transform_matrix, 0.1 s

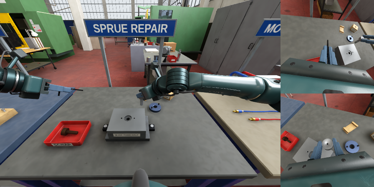R 496 -9 182, 58 49 -65, 65 -76 1, 35. L 443 305 241, 67 -40 -63, -40 -91 14, 4. Base. Head 0 34. Camera 118 0 445, 82 0 -57, 0 -100 0
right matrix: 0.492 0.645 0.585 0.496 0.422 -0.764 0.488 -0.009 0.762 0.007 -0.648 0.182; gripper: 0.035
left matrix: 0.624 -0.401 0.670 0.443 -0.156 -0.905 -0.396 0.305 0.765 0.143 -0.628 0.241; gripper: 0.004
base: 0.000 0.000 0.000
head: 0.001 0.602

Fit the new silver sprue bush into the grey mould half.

right matrix: 0.447 0.718 0.533 0.460 0.470 -0.696 0.544 0.025 0.761 0.007 -0.649 0.184; gripper: 0.000
left matrix: 0.624 -0.401 0.671 0.442 -0.156 -0.905 -0.396 0.305 0.765 0.142 -0.627 0.241; gripper: 0.000
head: 0.003 0.600
